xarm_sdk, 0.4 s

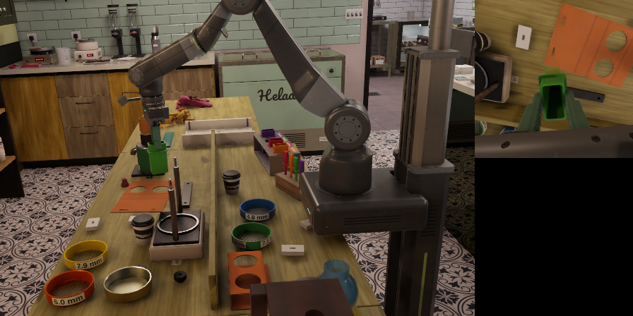R 602 -194 222, 1 1 -100, 29 -96 -1, 29. Base. Camera 395 1188 657, -3 -94 -34, -100 5 -4
arm.set_servo_cartesian([602.0, -194.3, 221.7, -179.7, -0.5, 17.1])
arm.set_gripper_position(225)
base.move(0.0, 0.0, 0.0)

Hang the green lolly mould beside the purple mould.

arm.set_servo_cartesian([527.1, -268.5, 223.9, -179.8, -0.1, 15.3])
arm.set_gripper_position(186)
base.move(-0.1, 0.0, 0.0)
